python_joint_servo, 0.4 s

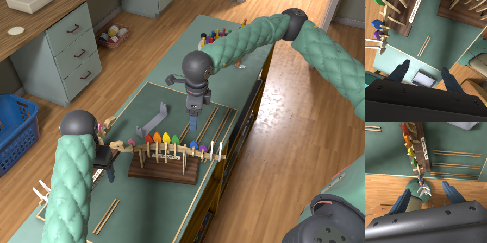R joints 99 18 -81 111 -79 97 55, 592 129 296, 1 0 -100, 64 -77 0, 80. L joints 101 78 -87 116 98 -102 -11, 629 486 274, 0 0 -100, -77 -64 0, 80. Torso joints 561. Camera 77 653 1069, 50 -46 -73, -67 -74 0
right.servo_j([1.723, 0.307, -1.416, 1.946, -1.376, 1.699, 0.967])
right.gripper.move(0.080)
left.servo_j([1.768, 1.354, -1.515, 2.025, 1.714, -1.773, -0.196])
left.gripper.move(0.080)
torso.move(0.561)

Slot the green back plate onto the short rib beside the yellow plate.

right.servo_j([1.731, 0.325, -1.405, 1.963, -1.357, 1.709, 0.970])
